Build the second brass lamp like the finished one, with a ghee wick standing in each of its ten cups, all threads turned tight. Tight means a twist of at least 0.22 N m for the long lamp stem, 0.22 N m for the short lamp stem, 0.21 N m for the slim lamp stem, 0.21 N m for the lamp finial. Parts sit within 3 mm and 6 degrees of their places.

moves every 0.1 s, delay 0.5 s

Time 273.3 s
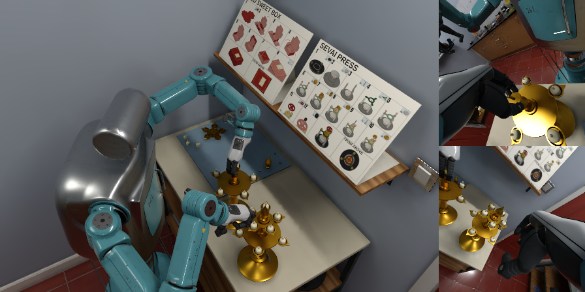C546 R509738392500600500592500538031t516515607i516578607m506543574e463733329 L513767477500600500538500593024t518472624i524434625m506434625e483722555

L499500501501512501500t492475491
L499499501500509500500
L499500500500498499500
Lt490476491i498512496
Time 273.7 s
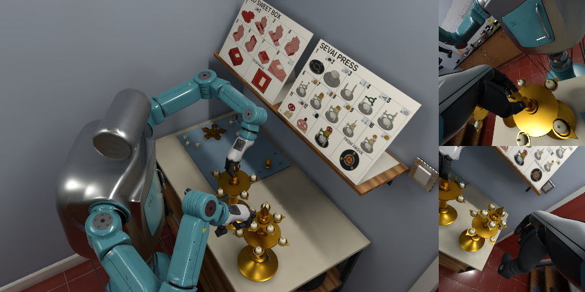C546 R509738392500600500592500538031t516515607i516578607m506543574e463733329 L513767476500600499561500579022t522472624i523434625m505435625e487723549

L501500500500498500500
L501500500
hold
Lt496484495i499508498m501508497
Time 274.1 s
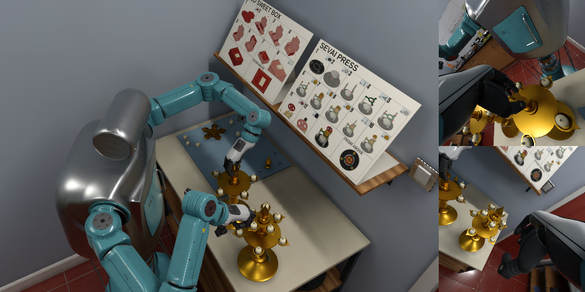C546 R509738392500600500592500538031t516515607i516578607m506543574e463733329 L513767477500600500568500574022t522472624i524435625m505435625e488723547

L501500500500500500500t498496499i500502499m500502499
L501500500500498500500t500501500i500499500m500499500
L500500500500495500500t499501500i500499500m500499500
L500500500500488500500t499502500i500499500m500498500
L500500500500473500500t499502500i500498500m500498500e486495519
L501500500500459500500t497507500i499493500m500493500
